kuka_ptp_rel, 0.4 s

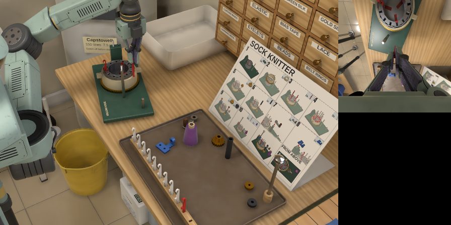R joints -81 110 68 91 68 110 -112, 635 252 203, 0 -1 -100, 100 8 0, 3. Torso joints 558. Base. Camera 195 -811 1016, 35 64 -68, 88 -47 2

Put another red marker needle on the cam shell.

PTP_REL {A1 -2.25, A2 0.58, A3 6.10, A4 -5.60, A5 1.57, A6 -3.55, A7 -0.10}
GRIP(0.0)
